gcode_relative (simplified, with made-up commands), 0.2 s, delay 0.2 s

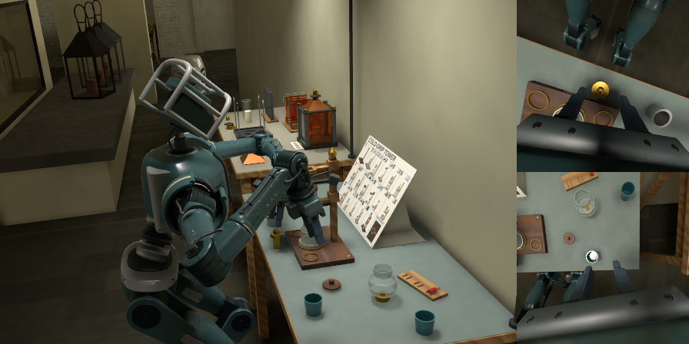R 340 -397 268, 26 4 -96, 19 -98 1, 36. L 313 61 106, -18 -2 -98, -13 99 0, 60. Base. Camera 49 -1575 897, 12 93 -35, 99 -16 -7

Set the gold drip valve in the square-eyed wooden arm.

T2 G91 G1 X-0.2 Y-1.5 Z-8.1
